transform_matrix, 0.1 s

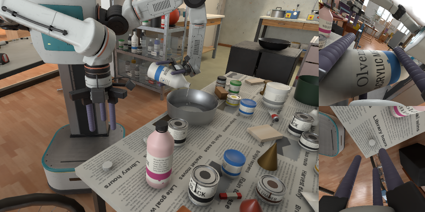R 612 224 812, 0 0 -100, 44 90 0, 52. L 201 463 824, 62 -78 8, -62 -43 66, 107. Camera 1130 317 1157, -87 12 -48, 12 99 5
right matrix: -0.900 0.436 0.002 0.612 0.436 0.900 -0.001 0.224 -0.002 0.000 -1.000 0.812; gripper: 0.052
left matrix: 0.479 -0.621 0.621 0.201 0.459 -0.426 -0.780 0.463 0.749 0.658 0.081 0.824; gripper: 0.107

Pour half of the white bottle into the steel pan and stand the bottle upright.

left matrix: 0.442 -0.650 0.618 0.200 0.392 -0.480 -0.785 0.461 0.807 0.589 0.043 0.823; gripper: 0.098
